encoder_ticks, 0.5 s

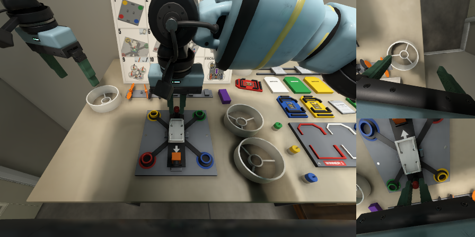R joints 136 13 -85 96 -79 96 -96, 470 5 53, 1 0 -100, 0 100 0, 18. L joints 149 48 -98 92 106 -99 24, 550 291 101, 0 0 -100, 34 94 0, 110. Torso joints 274. Base. Head 0 52. Camera 229 0 317, 62 0 -79, 0 -100 0
3598,2193,1076,3143,1151,3135,958,18,3738,2596,935,3092,3253,923,2323,110,274,0,0,2048,2049,2639

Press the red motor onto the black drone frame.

3622,2194,1097,3126,1176,3163,949,30,3738,2596,935,3092,3253,923,2323,110,274,0,0,2048,2049,2639
